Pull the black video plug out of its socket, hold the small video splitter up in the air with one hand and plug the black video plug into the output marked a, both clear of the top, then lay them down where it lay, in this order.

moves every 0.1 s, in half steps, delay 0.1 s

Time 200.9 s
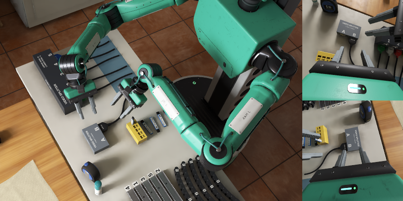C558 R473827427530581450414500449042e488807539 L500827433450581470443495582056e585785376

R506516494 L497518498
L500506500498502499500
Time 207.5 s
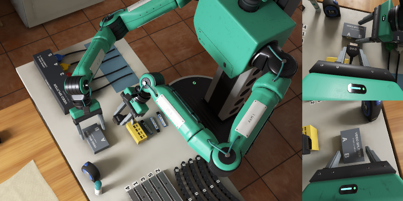C558 R478844417530582451415500448082e493813530 L504827425450582471449499586039e593784371

R502508501 L520486488
R501504503 L514490492
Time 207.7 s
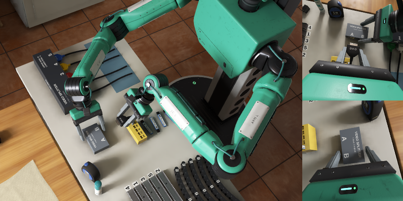C558 R479846417530582451415500448082e493814530 L507826423450582471449499586039e596783369

R502502501
hold
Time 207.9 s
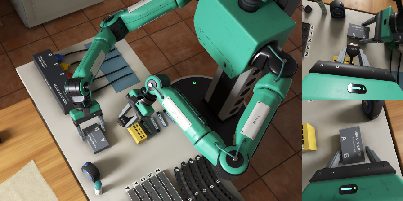C558 R479847417530582451415500448082e494814530 L508825422451582471449500586039e597783368

hold
R501498503
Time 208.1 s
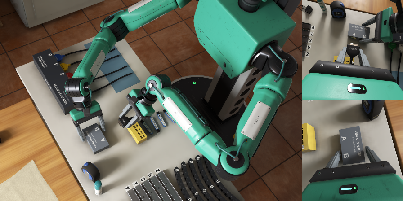C558 R479847417530582451415500448082e494814530 L508825422451582471449500586039e597782368

hold
hold
R501498503
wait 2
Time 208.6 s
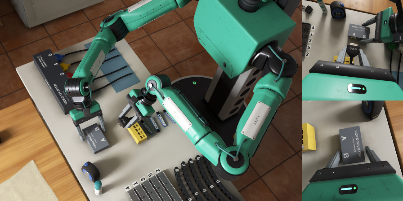C558 R478847417530582451415500448082e494814531 L508825422451582471449500586039e597782368

hold
R502498501500502500460
R502498501500502500460
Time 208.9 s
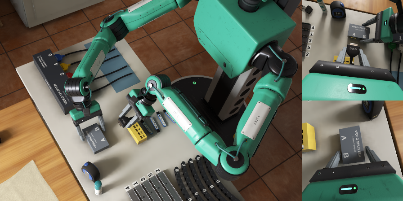C558 R478847417530582451415500448082e494814531 L508825422451582471449500586039e597782368

R502498501500500500460
hold
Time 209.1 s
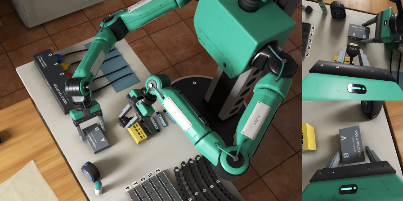C558 R478847417530582451414500449082e494814531 L508825422451582471449500586039e597782368

hold
R501498503500500500460
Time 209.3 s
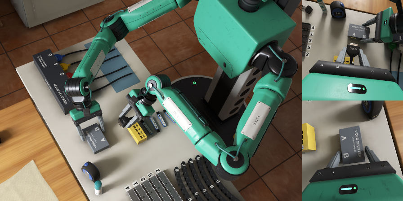C558 R478847417530582451414500448068e494814531 L508825422451582471449500586039e597782368

R503498504500500500490
R503498504500500500490
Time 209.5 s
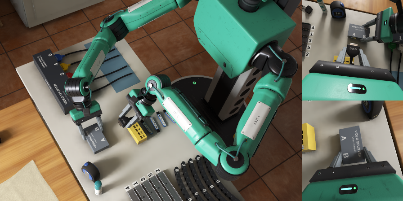C558 R478847417530582451415500448066e494814531 L508825422451582471449500586039e597782368

R502490501500500500490
R502478501 L500498500
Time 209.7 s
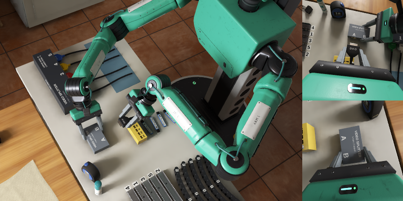C558 R478847417530582451414500448066e493814531 L508825422451582471449500586039e597782368

R502458501 L495498497
R505440503 L491498495
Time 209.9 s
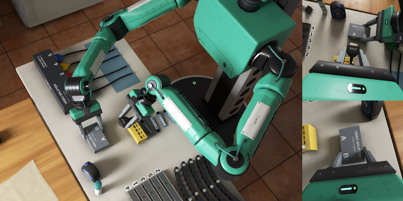C558 R479844417530582451414500448066e493814531 L508825421451582471449500586039e597782368

R507430504 L488496493
R510430508 L484496491
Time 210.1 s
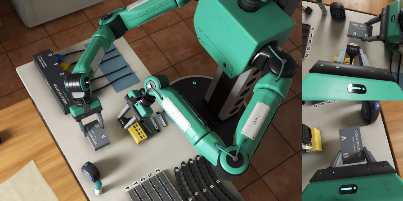C558 R479838417530582451414500448066e492811531 L507825421451582471449500586039e597782368

R511436509 L483498490
R513446510 L483498490
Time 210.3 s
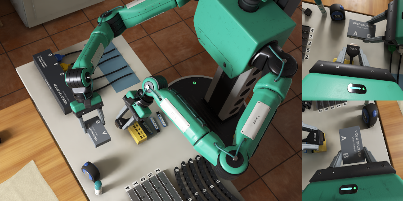C558 R480831418530582451414500448066e490809531 L505825419451582471449500586039e597782368

R510460506e497492496 L484498491
R507472504e501498494 L487496495
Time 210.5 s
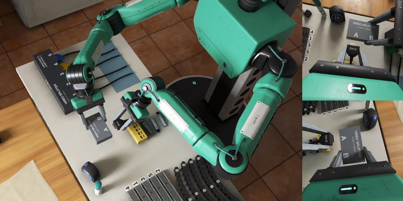C558 R481826419530582451414500448066e489807532 L503825418451582471449500586039e596782368

R505484503 L492498498
L498498499
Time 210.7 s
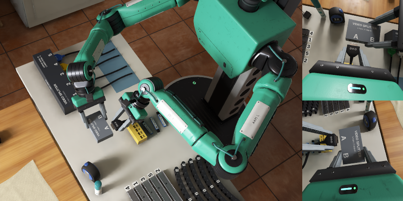C558 R482824419530582451414500448066e489806531 L501825418451582471449500586039e596782369

hold
R502496501
hold
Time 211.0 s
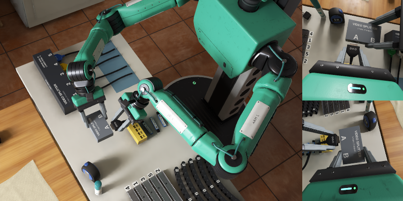C558 R482824419530582451414500448066e489806531 L501825417451582471449500586039e596782369

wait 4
L496496503
L491496504500498500500
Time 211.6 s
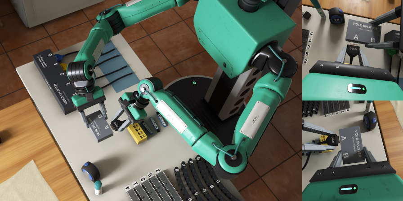C558 R482824419530582451414500448066e489806531 L501825417451582471449500586039e596782369

L490496501
R503498502 L492498498
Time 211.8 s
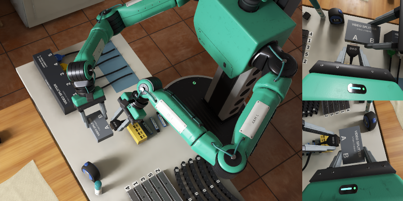C558 R482823419530582451414500448066e489806531 L500824418451582471449500586039e595782369

R506498501498498499500 L493498496499500502500
R511498501501496498500 L492496498
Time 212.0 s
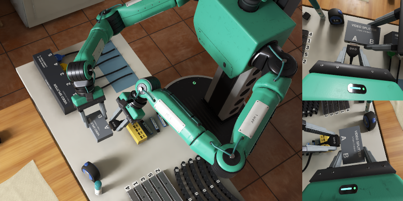C558 R481823419530582451414500448066e489806531 L499825417451582471448500586039e594782369

R512498502501494498500 L490496497498502503500
R514498503501492498500 L488496493
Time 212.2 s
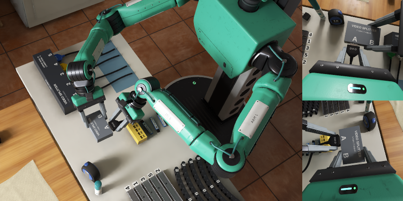C558 R481824419530582451414500448066e489806531 L499825417451582470448500586039e594782370

R518500505 L486498492497500505500
R520498504502490497500 L486496492
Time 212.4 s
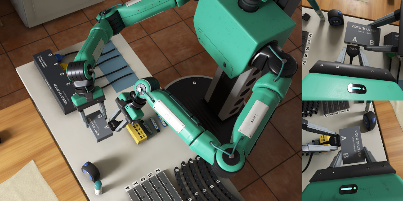C558 R481823419529582451414500448066e489806531 L498825417451582471449500586039e594782370

R522500505503488495500 L486496492
L486496492
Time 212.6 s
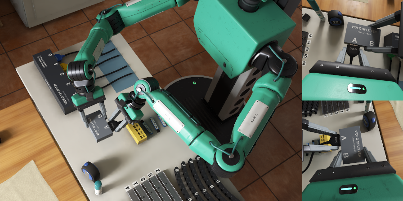C558 R481823419530582451415500448066e489806531 L498825417451582470448500586039e594782370

R521500503 L486496492499500506500
R521498503 L488496493
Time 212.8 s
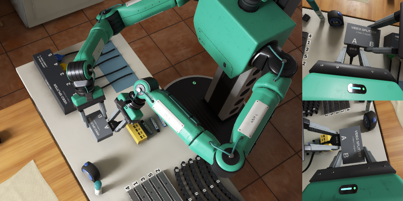C558 R481824419530582451415500448066e489806531 L498825416451582470449500586039e594782370

R519498503500492496500 L493496496500500504500
R513498501499494497500 L497494498
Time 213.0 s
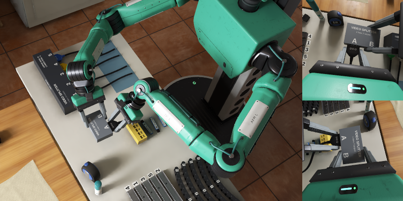C558 R481824419530582451415500448066e489806531 L498825416451582470449500586039e594782370

R507498499498498499500 L499496502499500502500
R502498497498500499500 L504496505500500500500
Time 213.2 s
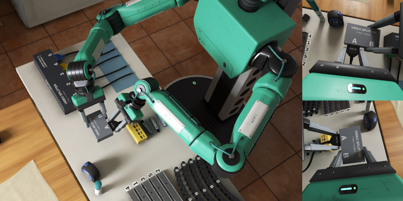C558 R482823419530582451415500448066e489806531 L498825416451582471449500586039e594782370

R501498498
R499498497499502502500 L503496506502500501500
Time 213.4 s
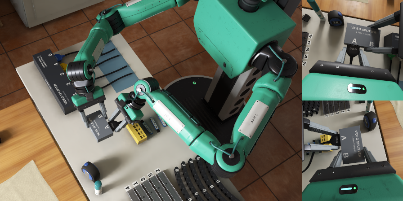C558 R482823419531582451415500447066e489806531 L498825416451582470449501586039e594782370

hold
hold
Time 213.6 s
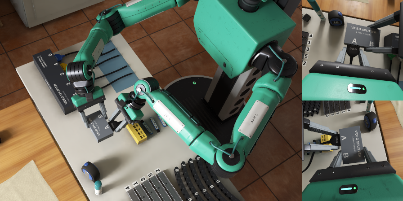C558 R482823419531582451415501447066e489806531 L498825416451582470448500586039e594782370

L502498501500500500500
hold
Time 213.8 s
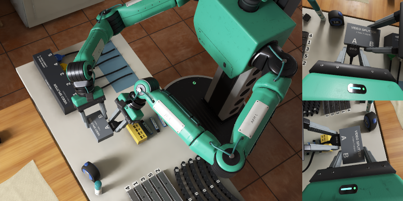C558 R482823419531582451415500447066e489806531 L498825416451582470448500585039e594782370

R500498500
hold
L502498501
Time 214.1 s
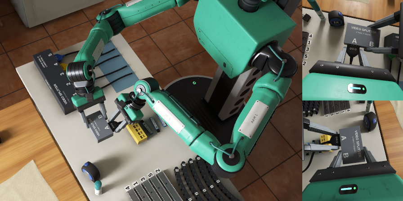C558 R482824419530582451415500447066e489806531 L498825416451582470448500586039e594782370

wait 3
L503496502500500500510
hold
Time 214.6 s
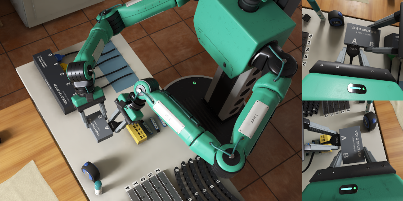C558 R482824419530582451415500448066e489806531 L498825416451582470448500586039e594782370

L502498501
hold
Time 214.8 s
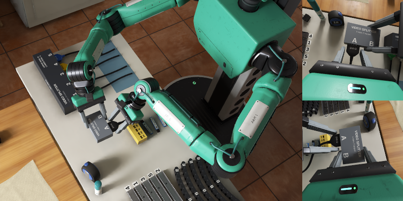C558 R481824419529582451414500448066e489806531 L498825416451582470449500586049e594782369

hold
R501502503501500498500 L510490508
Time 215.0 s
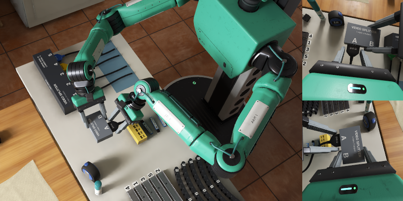C558 R481824419529582451414500448066e489806531 L498825416451582470448500586049e594782370

R499510502503498495500 L523480520
R495522502505498491500 L536468522
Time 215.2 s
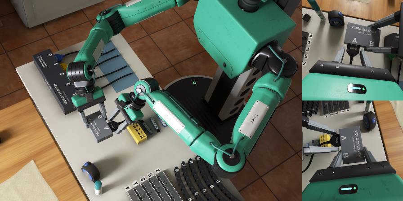C558 R481824419530582451414500448066e489806531 L499825416451582470448500586049e594782369

R492536502508498486500 L544464520
R490546501508498486500 L549464516
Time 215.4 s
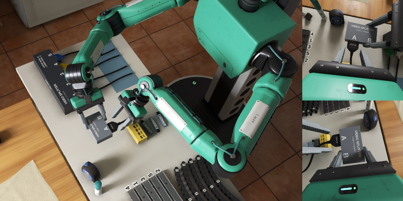C558 R481826419533582453415503447066e490806530 L502821419451582470448500586049e595781369

R490548501506496490500 L551464512
R488548500498498499500 L551462508
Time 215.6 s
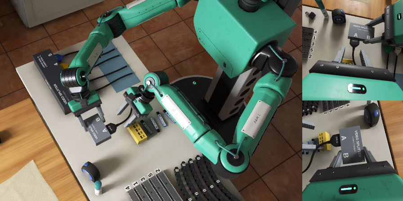C558 R480832419537581456416510447066e491807528 L507818420451582470448500586049e596779368

R488546500493498508500 L552462506
R491542500490498513500 L546466507
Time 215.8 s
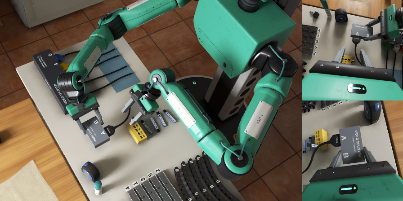C558 R478837418539581456416511446066e492809527 L512814421451582470448500586049e599777366

R494534499492500514500 L538470505
R496524500494500510500 L529478505
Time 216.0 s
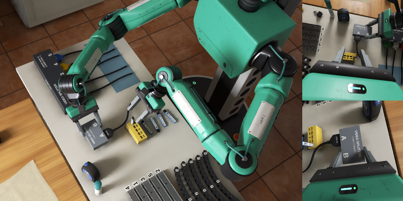C558 R477842418536581454417506445066e492811529 L517811422451582470448500586049e601776365

R496518500 L522484505
R497512501497500501500 L512490502
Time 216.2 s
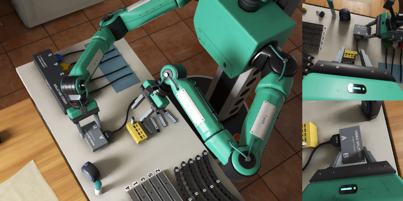C558 R476845418532582452416500445066e493813530 L521808422451582470448500586049e603774364

R498506499 L506494501
hold
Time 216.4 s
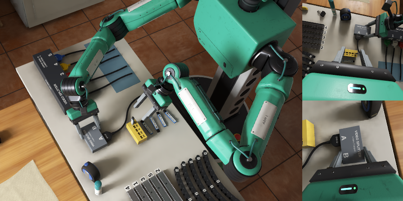C558 R476847418532582452416500445066e493813530 L521807422451582470448500586049e603774364

hold
hold
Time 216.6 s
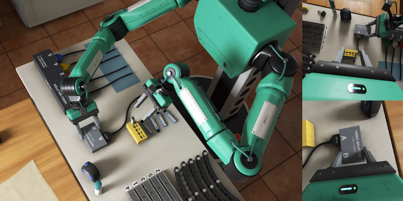C558 R476847418532582452416500445066e493813530 L522807422451582470448500586049e603774364

hold
R501498503
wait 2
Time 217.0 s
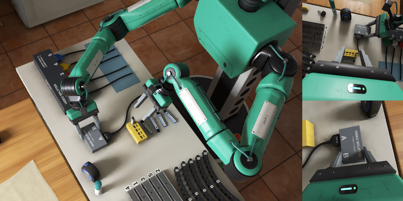C558 R476847418532582452416500445066e493813530 L522807422451582470448500586049e603774364

hold
hold
R501496503
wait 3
R502496501500500500516
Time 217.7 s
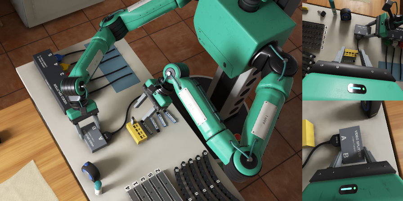C558 R476847418532582452416500445066e493813530 L522807422451582470448500586049e603774364

R502498501
hold
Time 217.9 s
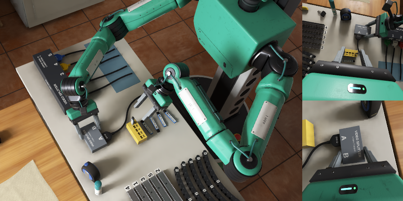C558 R476847418532582452416500445080e493813530 L522807422451582470448500586049e603774364

hold
hold
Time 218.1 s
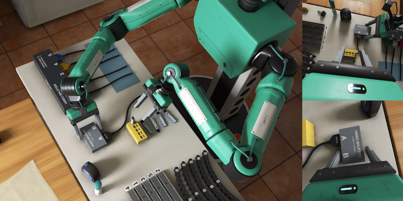C558 R476847418532582452416500445082e493813530 L522807422451582470448500586049e603774364

hold
R500480504
R498458508
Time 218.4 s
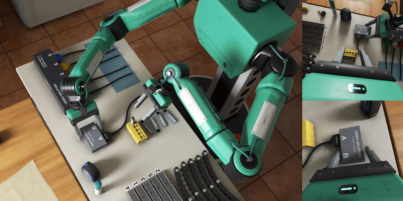C558 R476846418532582452416500445082e493813530 L522807422451582470448500586049e603774364

R496434516
R499422527
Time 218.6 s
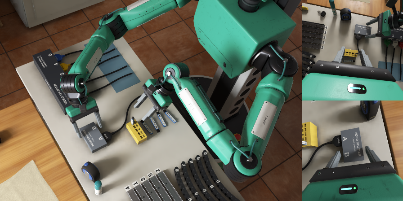C558 R475841419532582452416500445082e492812531 L522807422451582470448500586049e603774364

R500418541
R502422549 L501498503
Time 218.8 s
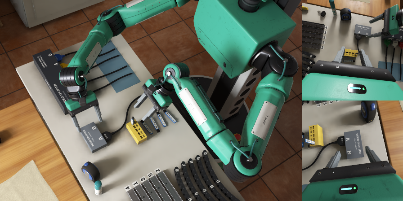C558 R475833422531582452416500445082e490809533 L522807422451582470448500586049e603774364

R505434549
R504442541
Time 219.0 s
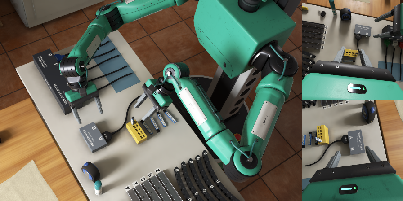C558 R475825427531582452416500446082e488806537 L521807422451582470448500586049e603774364

R506458531
R504468523
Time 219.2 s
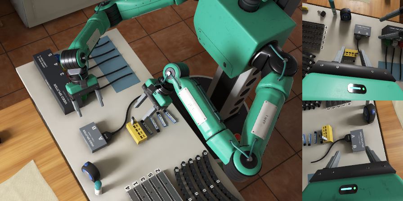C558 R476820431531582452416500445082e486805541 L521807422451582470448500586049e603774364

hold
R502492505
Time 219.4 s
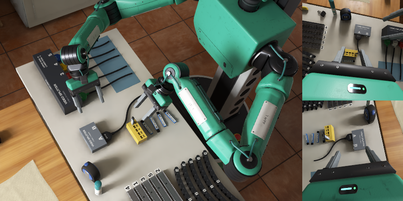C558 R476817433531582452416500445082e485804543 L521807422451582470448500586049e603774364

hold
hold
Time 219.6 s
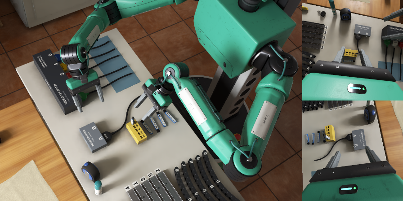C558 R476817433532582452416500445082e485803543 L521807422451582470448500586049e603774364

hold
hold
